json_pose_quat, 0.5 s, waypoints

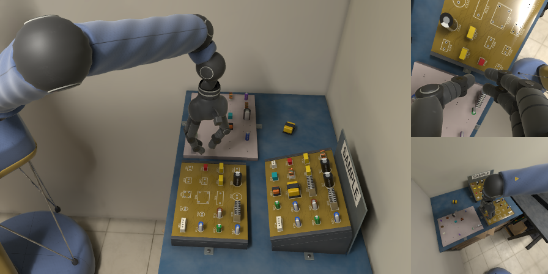R 459 -670 100, -5 1 -100, -86 51 5, 14, tips 0 -19 177, 15 18 178, -15 17 178. Base. Camera -195 -1270 928, 55 50 -67, 68 -73 0
{"arm": {"position": [0.459, -0.670, 0.100], "rotation": [0.020, 0.493, -0.869, -0.016], "gripper": 0.014, "thumb": [0.000, -0.019, 0.177], "index": [0.015, 0.018, 0.178], "middle": [-0.015, 0.017, 0.178]}, "base": [0.000, 0.000, 0.000]}

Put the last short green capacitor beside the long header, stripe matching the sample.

{"arm": {"position": [0.532, -0.561, 0.083], "rotation": [0.015, 0.493, -0.870, -0.010], "middle": [-0.015, 0.016, 0.178]}}
